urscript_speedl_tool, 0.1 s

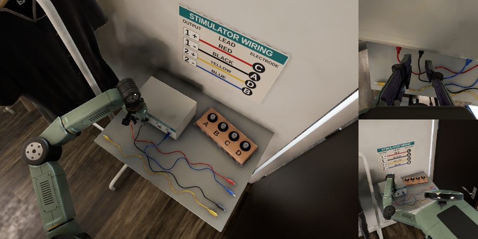R -173 929 442, 0 100 1, 91 0 -41, 28. Base. Camera 1020, 0 90 43, 100 0 0

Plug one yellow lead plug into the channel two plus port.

speedl(in_tool([-0.064, -0.056, -0.049, 0.03, 0.06, -0.70]), a=5)
rq_move(195)
set_base([0.000, 0.000, 0.00])
